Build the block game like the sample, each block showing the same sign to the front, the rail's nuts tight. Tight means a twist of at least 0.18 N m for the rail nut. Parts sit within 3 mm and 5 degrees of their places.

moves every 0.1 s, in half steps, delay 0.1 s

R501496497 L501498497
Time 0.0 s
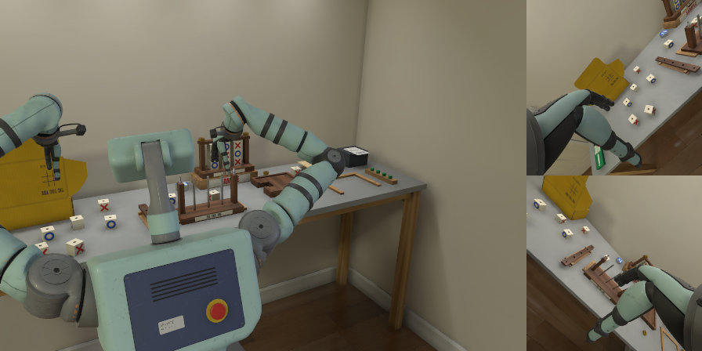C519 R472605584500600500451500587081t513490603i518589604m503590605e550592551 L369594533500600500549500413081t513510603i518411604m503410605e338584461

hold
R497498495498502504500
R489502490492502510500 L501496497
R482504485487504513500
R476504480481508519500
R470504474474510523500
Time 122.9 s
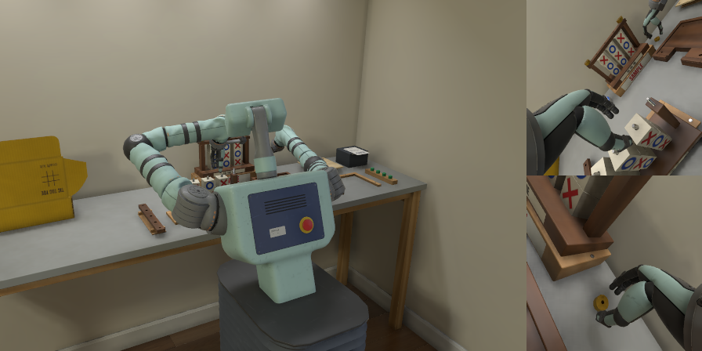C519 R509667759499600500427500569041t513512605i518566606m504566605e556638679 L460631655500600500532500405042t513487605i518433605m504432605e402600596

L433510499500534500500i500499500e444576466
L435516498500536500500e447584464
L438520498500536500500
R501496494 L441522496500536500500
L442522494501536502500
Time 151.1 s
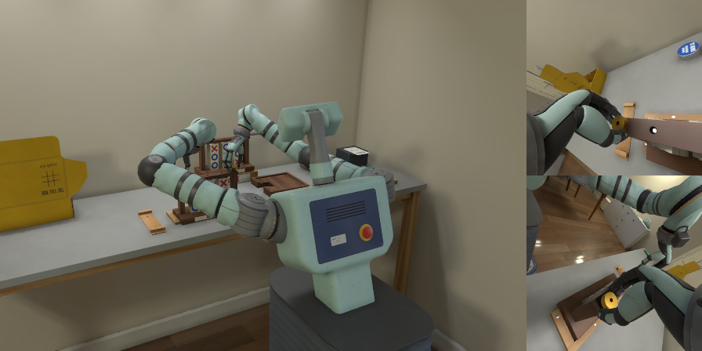C519 R478632660500600499434499425030t513518604i518561605m504561605e549620651 L431633634500600500597500474019t512476604i517444605m503446605e427602558

Rt500507500i500493500m500494500
Rt501503499i500498499m500500499
Rt501507497i500497498m500499498
Rt501511497i500495498m500498498
Rt500506498i500497499m500498499
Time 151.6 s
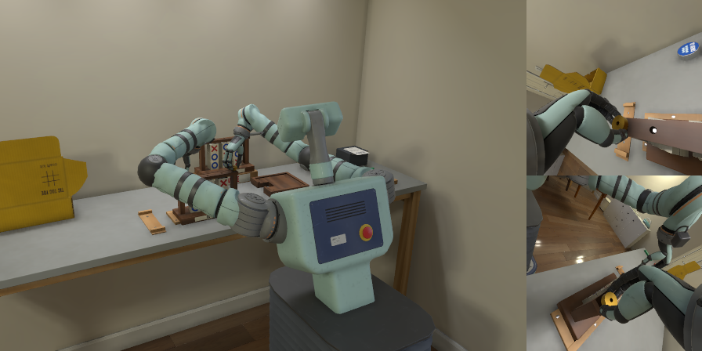C519 R478632660500600499434500425021t513523604i518556605m504557605e549621651 L431633634500600500597500474019t512476604i517444605m503446605e427602559

Rt500506499i499496499m500497499 Lt502489497
hold
hold
R503496498500510500500 L502496499500510500500
R503496498500526500500 L502496499500526500500t502488497i499509498
R503496498500554500500 L503496498500550500500
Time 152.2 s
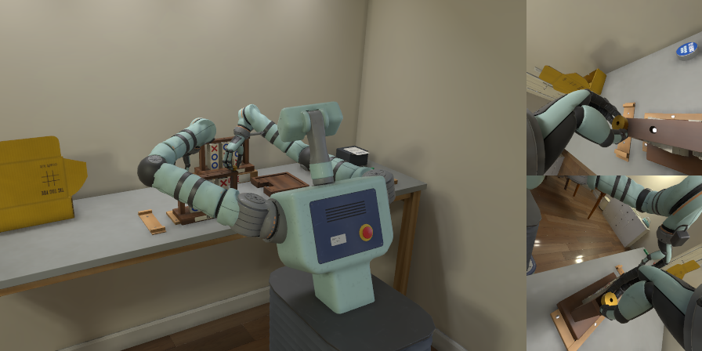C519 R477632660500600499429500429021t513523604i517556605m504557605e551623653 L431633634500600500595500469019t512476604i517444605m503446605e426604557

R504496500500580500500 L504498500500572500500
R504498500501588502500t500508498i500495499 L503498501502580499500
R503498501501590502500t500509498i500494499m500496499 L503496501500582500500
R503498501498590501500t501510497m500495499e525498513 L504496500500582500500
R504496502498590501500 L504498500500582500500
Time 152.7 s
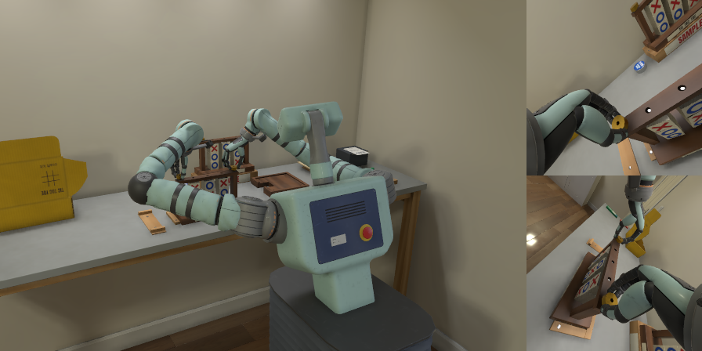C519 R477632659500600500400500499019t512524604i518555605m504557605e563627660 L431633634500600500552500415019t513476604i516444605m503446605e422614546

R504496502500590500500 L503496501500582500500
R504498502500592500500t501509498i500494498 L504496500500584500500
R503498501500592500500t500509498e476454484 L504496500501582502500t499488497
R506496501500590500500 L503496501501582502500
R506496501500590500500 L503496501500582500500
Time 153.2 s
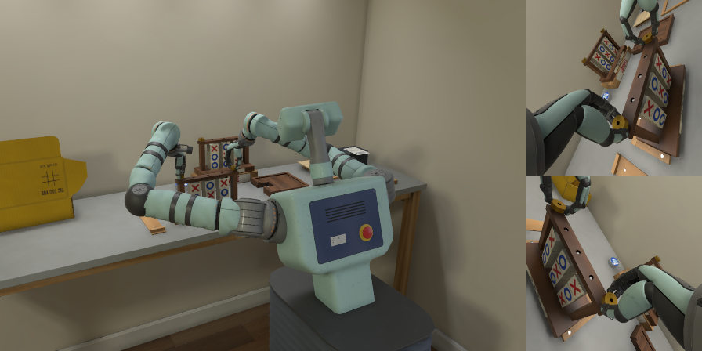C519 R477632660500600500435500576019t513525604i519555605m503556605e560614658 L431633634500600500476500403019t513476604i516444605m503446605e421621547

R506496501500586500500 L504496500500578500500
R506496501501564502500 L504496500501558502500
R507496500501538502500t500507498i499495499m500497499 L504496500499534503500t500491498i500508498m501502500
R506496499500516500500t500503500i500499500m500499500 L504496500499516503500t500497500i500503500m500501500
R505496497499496498500t499500500i500501500m500501500 L502496499499496503500t500501500i500499500m500499500
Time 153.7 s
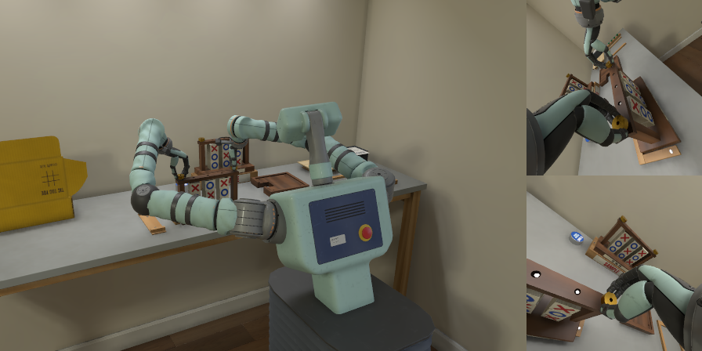C519 R477632660499600501487499599019t514524604i519555605m503556605e553603650 L431633634500600500430501429019t513476605i517444606m504446605e423623556

R504496495499460498500t500499500i500502500m500502500 L501496497498456501500t500501500
R504498495500428500500t500499500i500502500m500502500 L501496497500420500500t500502500i500498500m500498500
R504498495500414500500t499498500i500502500m500503500e534580540 L503496498500404500500t500502500i500498500m500498500
R504496495498410501500t499497500i500502500m500503500 L503496498500402500500t500505499i500496499m500495499e498478466
R503498498498410501500 L502498499501402502500t500504499
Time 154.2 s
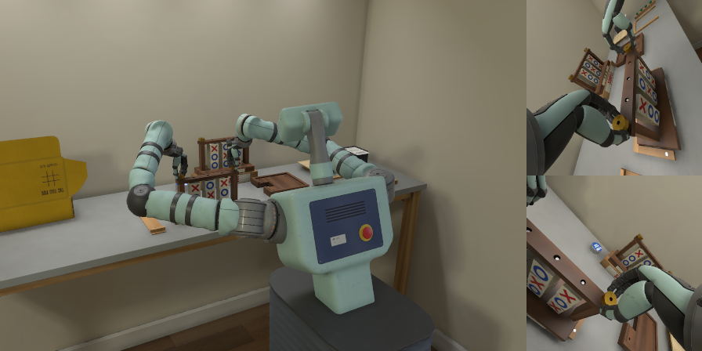C519 R477632660500600500438499578025t513521605i519559605m503560605e561617659 L431633634500600499483499402025t512479605i517440606m503443605e421618545

R503498501500410500500 L502498499503402501500i501499500m500497500
R504498500500412500500t500498500 L503496498502402499500t500501500
R504498500500412500500i499501500 L503496498500402500500
R504498500500412500500 L502496499500402500500
R503498498500410500500 L503496498500402500500
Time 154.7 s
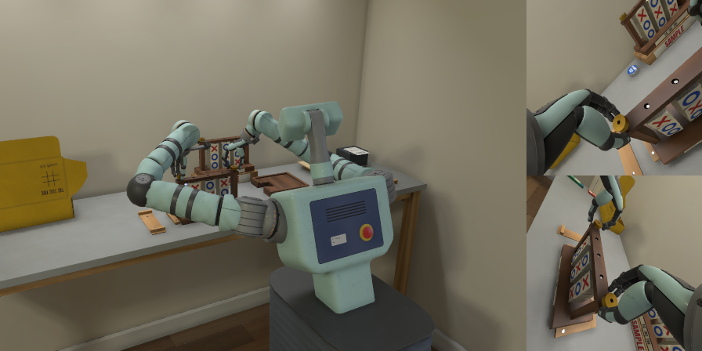C519 R477632660500600499400500504030t513518604i518560605m503561605e562628660 L430633634500600500570500428031t512483604i518439606m503439605e423609550

R503498498501410502500t500499500e456498475 L504496500500402500500
R503496498501414502500t500503500i500498500m500497500 L504496500500406500500t500497500i500504500m500503500
R503498498500436500500t500509500i500492500m500491500 L503494498498430501500t500492500i500509500m500508500e536442543
R503496498503462501500t500505500i500495500m500496500 L503494498499458503500i500505499m500506500
R505496497503482501500t500504499i500499499m500500499 L503494498501482502500t501496499i500503499m500500499
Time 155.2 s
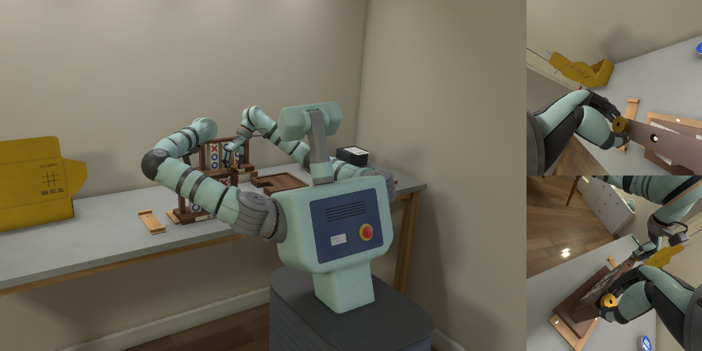C519 R477632660500600498423499436022t513521605i518556605m503556606e552623654 L430633634500600500600500499023t512480605i518444606m503444605e432595563

R502496496502498499500t500508498i500499499m500501499 L501496497500498500500t502493498i500503498m500499499
R501496497500512500500t500511497i500497499m500499499 L502498499499512498500t502489497i500506498m500500499
R501496497500528500500 L502496499500526500500
R502496499502554499500t500512497i499495499m500496499 L502496499500554500500t501490498i500507499m500503500
R502496499500578500500t501511497 L503496498500580500500
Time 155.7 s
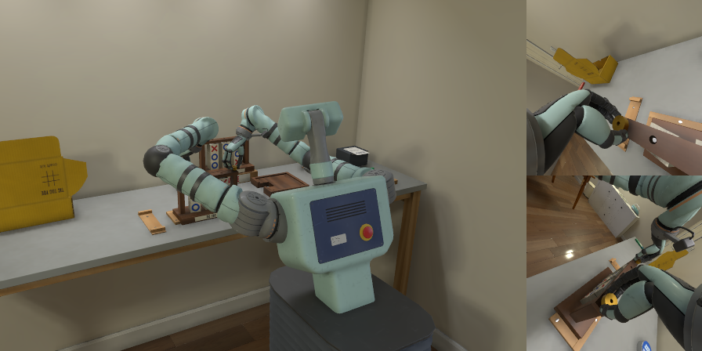C519 R477632660500600499416500446020t513524604i518555604m503557605e556626656 L431633634500600500599500488020t512477604i518444605m503445604e429599559

R502496496500588500500i499494499m500495499 L503496498502588499500i499509498
R502496499500590500500t501511497e528502515 L502498499500590500500t501490497i499511497m500503499
R503496501501590502500 L503496498500592500500
R504496500501592502500 L504496500500592500500
R504496500498592501500 L504496500500592500500
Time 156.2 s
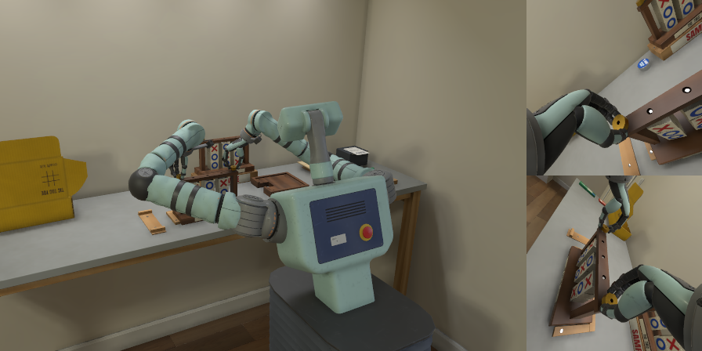C519 R477632659500600500404500527019t513524604i517555605m503557605e563624661 L430633634500600500556500417018t513477604i517444605m503447604e422611545

R504496500498590501500 L504496500499592498500
R504496500500590500500 L504496500499592498500
R504496500499590498500e461446468 L504496500500592500500
R506496501499590498500 L503496498500592500500
R506496501500586500500 L503496498500586500500
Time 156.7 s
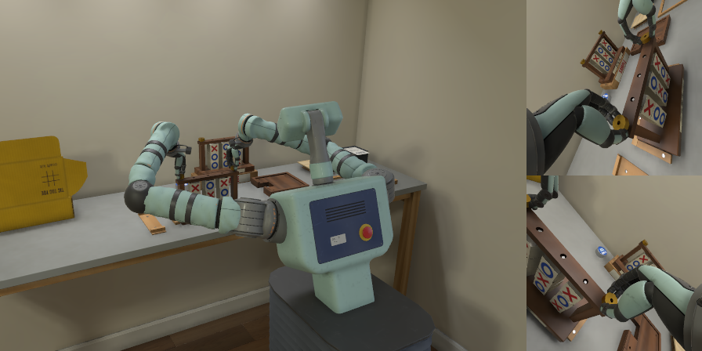C519 R477632660500600500459500591019t514525604i517555605m503557605e556608654 L431633634500600500472500404018t513477604i518444605m503447604e421618546

R506496499500564500500 L504496500500564500500
R506496499500538500500t498508498i500495498m500497499 L504496500500538500500t499492499i500508498m500501500
Rt499503500i500498500m500499500 L503494498498516501500t500497500i500503500
R508496497500496500500t500499500i500501500m500501500 L503496498498496501500t500501500i500499500m500499500
R507496496499458498500t500499500i500502500m500502500 L503496498498458501500i500499500m500499500
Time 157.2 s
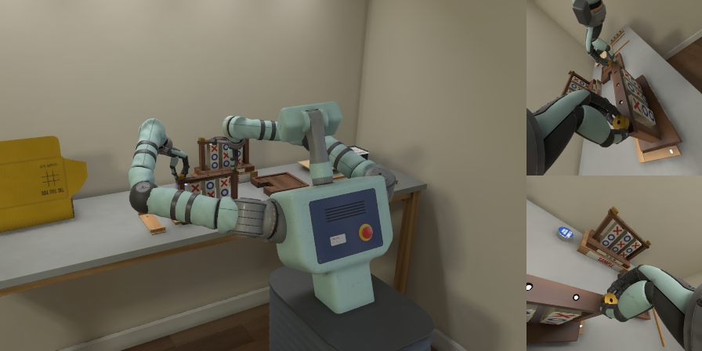C519 R477632660499600501498499600020t515523605i518555605m503556605e552601648 L430633634500600501436501423019t513477604i518443606m503447605e422620552

R504498495499422498500t500499500i500502500m500502500 L503496498498424501500t500502500i500499500m500498500
R505498497497408499500t500498500i500502500m500503500 L505496497500408500500t500503500i500498500m500497500
R503496498498408501500t500497500i500503500m500503500e533584538 L503496498500406500500t500504500i500497500m500497500
R503498498498408501500 L502498499500406500500
R504498500500406500500t500498500 L502498499500406500500t500501500m500497500
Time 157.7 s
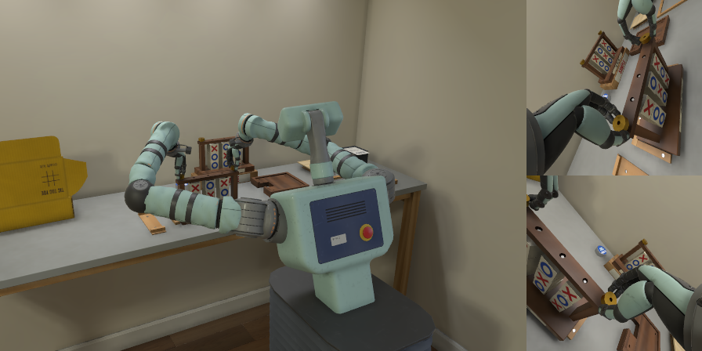C519 R477632659499600500430500572027t515521605i518560605m503560605e562619659 L431633634500600499506499400027t513481604i518439606m503443605e422613542

R503498498500406500500t499498500 L503496498500406500500t500501500i500500499m500497500
R503498498500406500500t498498500 L503496498500404500500
R504498500500406500500 L504496500500404500500m500498501
R504498500500404500500e469516484 L504496500501404502500
R503498498500406500500 L503496498501406502500
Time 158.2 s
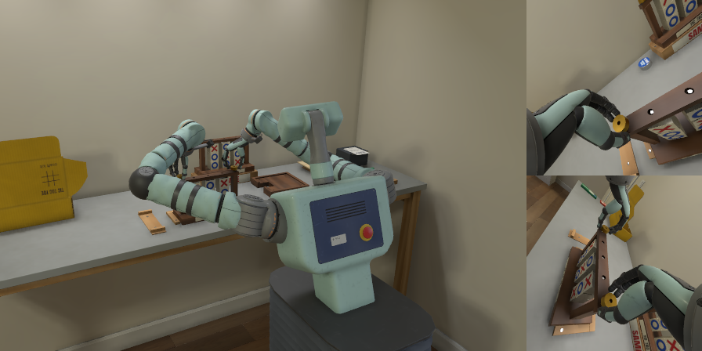C519 R477632660500600499401500490030t513518605i518560605m503561605e560628659 L431633634501600500583499444030t513482604i518439605m503439605e425604553

R503496498501410502500t499503500i500497500m501497500 L502496499500410500500t500498500i500502500m501503500
R503496498501432502500t499509500i500492500m501492500 L503494498498432501500t500492500i500507500m501509499
R503498498501460502500t500503500i500497500m500498500 L503494498498458501500t500500501i500509500m500509500e529460532
R502496496503482501500t500506498i500498499m500499499 L503494498500480500500t500497500i499500500m500499500
R502496496t501510497i500497498m500499499 Lt501493498i500499499m500497499
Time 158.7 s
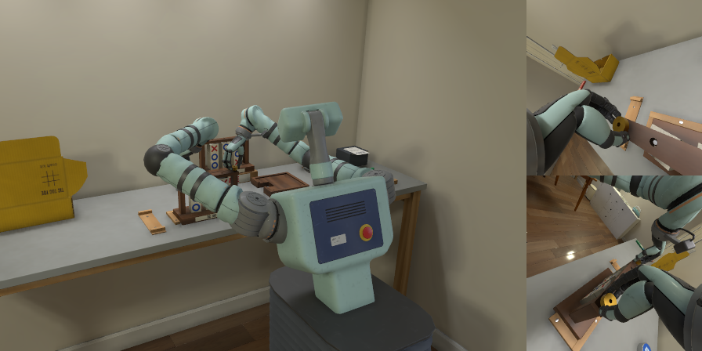C519 R478632660499600499426498433023t513521605i518556605m504557605e552623653 L431633634500600500600500504023t512481605i518445605m504447605e433593563

R502498496500500500500t501512497i500495499m500498499 Lt501488497i500502499m500498499
Lt501490497i500503499
Rt500511497i499494499m500497499 Lt501489498i500506499m500504500
Rm500496499
R502496499502502499500i499494498 L502496499500502500500i500507499
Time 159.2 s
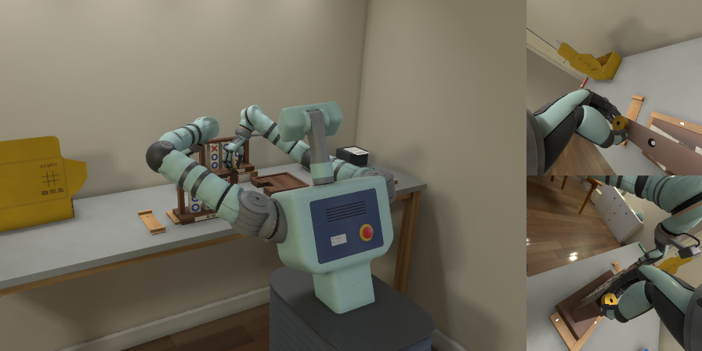C519 R478632659499600499426499433019t513524604i518554605m503556605e552623654 L431633634500600500600500504019t512477604i518444605m504446605e433593563

R502496499502512499500t501511497 L502496499500510500500t501488497i499508498m500503499
R502496499500526500500 L502498499500526500500i499509498e488516488
R502496499500552500500 L502498499500554500500m500503499
R502496499500578500500t500510498i500495499 L502498499500578500500
R502496499500588500500t500508498i500496499m500497499e537518522 L502498499500588500500
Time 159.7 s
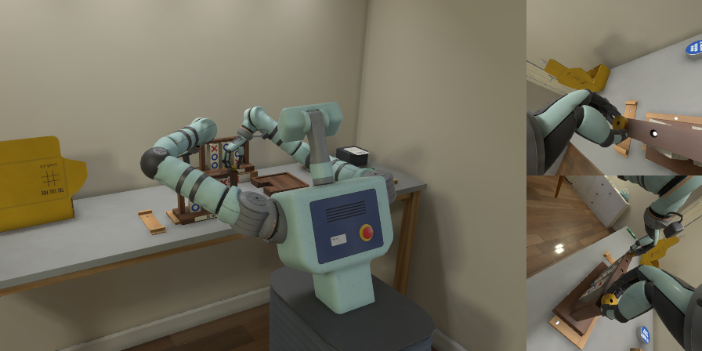C519 R477632659500600500406500466019t513524604i518554605m503556605e559627658 L431633634500600500594500466019t512477604i517444605m503447605e428599556

R503496501500590500500t500510498i500495499 L502498499502592499500
R503496501500590500500t501511497i500494498m500496499 L503498498502592499500
R504496500500592500500 L503496498500592500500
R504496500499590503500e495466496 L503496501500592500500
R504496502501590502500i499493498 L504496500499592498500
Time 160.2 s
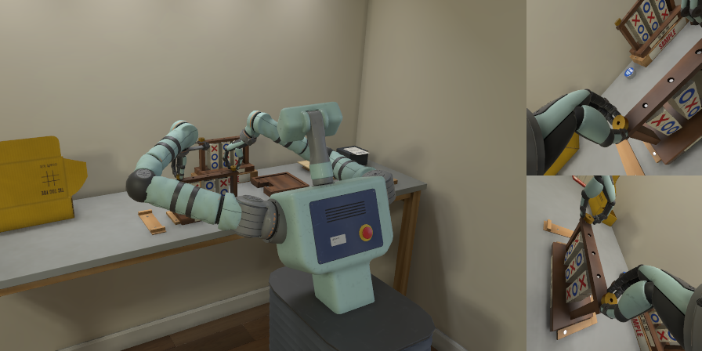C519 R477632659499600500413499550019t513524604i518555605m503557605e563622660 L430633634499600500533500406019t513476604i517444605m503447605e423609542

R506496501500592500500 L504496500499592498500
R504496500500592500500 L503496501502590499500
R504496500500590500500 L503496501502590499500
R506496501500586500500 L504496500499588498500
R506496501500564500500 L504496500499566498500
